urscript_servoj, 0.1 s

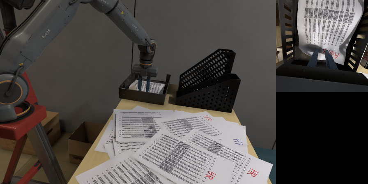R joints -51 36 93 0 51 144, 482 494 767, 0 0 -100, 100 -4 0, 29. Torso joints 474. Camera 621 -510 1225, -15 90 -40, 98 19 6
servoj([-0.8958, 0.6258, 1.6211, 0.0024, 0.8950, 2.5089])
rq_move(197)
set_torso([0.474])

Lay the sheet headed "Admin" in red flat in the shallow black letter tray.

servoj([-0.8916, 0.6262, 1.6286, 0.0099, 0.8871, 2.5054])
rq_move(172)
